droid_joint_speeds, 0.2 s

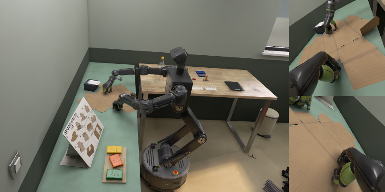R joints 70 37 -70 54 96 -56 -41, 641 -249 -2, 2 1 -100, 67 74 2, 12, tips 16 29 106, 17 67 108, 6 43 74, -10 40 66, -21 39 60. L joints 86 34 -102 92 93 -38 5, 503 37 15, -13 -10 -99, -60 80 0, 0, tips 14 -44 121, 22 -53 125, 3 -47 124, -13 -50 121, -28 -89 109. Torso joints 402. Base. Camera 458 1695 1130, -8 -86 -50, -100 4 9

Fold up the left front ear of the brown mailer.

[0.00, 0.01, 0.00, 0.01, 0.00, 0.00, 0.01, 0.84, 0.000, 0.000, 0.000, 0.000, 0.000, 0.000, 0.000, 0.000, 0.000, 0.000, 0.000, 0.000, 0.000, 0.000, 0.000, 0.04, 0.01, -0.07, 0.14, -0.23, 0.06, 0.33, 1.00, 0.000, 0.000, 0.000, 0.000, 0.000, 0.000, 0.000, 0.000, 0.000, 0.000, 0.000, 0.000, 0.000, 0.000, 0.000, 0.000, 0.000, 0.000, 0.00]
